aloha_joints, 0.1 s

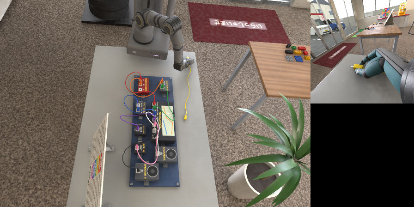R joints -45 59 11 111 -102 -54 80, 71 359 10, -80 -12 -59, -14 99 0, 3, tips 13 28 104, 14 50 105, 5 37 55. Torso joints 580. Base. Camera 1234 108 1184, -52 3 -85, -11 99 11
[-0.792, 1.033, 0.188, 1.936, -1.787, -0.948, 1.400, 0.03, 0.013, 0.028, 0.104, 0.014, 0.050, 0.105, 0.005, 0.037, 0.055, 0.580, 0.000, 0.000, 0.000]

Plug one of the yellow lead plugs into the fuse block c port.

[-0.788, 0.936, 0.192, 1.995, -1.796, -0.959, 1.443, 0.00, 0.014, 0.040, 0.100, 0.015, 0.039, 0.101, 0.005, 0.037, 0.053, 0.580, 0.000, 0.000, 0.000]
